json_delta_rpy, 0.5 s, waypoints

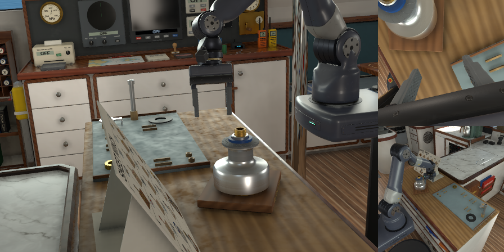R 506 197 1026, 4 28 -96, 99 -15 0, 73. Base. Camera 770 1362 1368, -16 -94 -30, -98 19 -6

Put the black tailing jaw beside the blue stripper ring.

{"arm": {"position": {"x": 32.4, "y": -171.8, "z": -20.7}, "rotation": {"roll": -6.5, "pitch": 1.0, "yaw": -19.2}, "grip": 0.80}, "base": {"forward": 0.0, "left": 0.1, "turn_left": 0.0}}
